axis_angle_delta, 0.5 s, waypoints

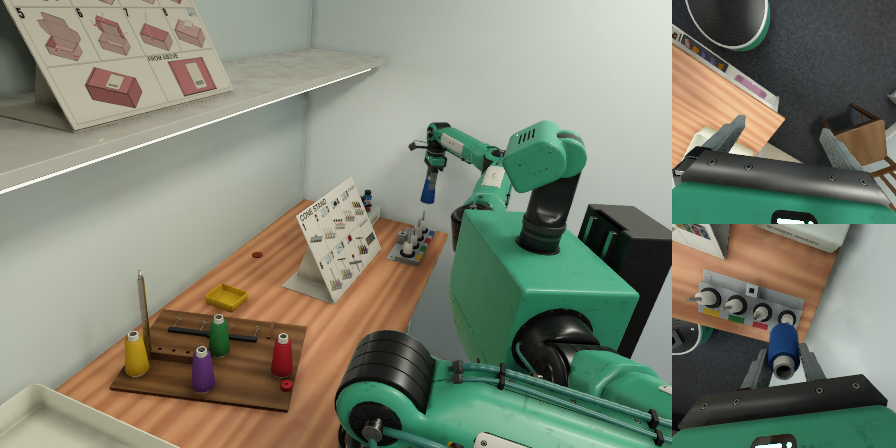R -15 -961 230, 0 0 -100, 1 -100 0, 43. L 432 487 386, 0 0 -100, 0 100 0, 110. Base. Camera 515 779 881, -9 -90 -43, -99 6 8

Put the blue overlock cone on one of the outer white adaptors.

right position: -0.5 -1.3 -3.9; rotation: -0.72 0.14 -0.68 0.3; gripper: 3.9
left position: 0.0 0.0 0.0
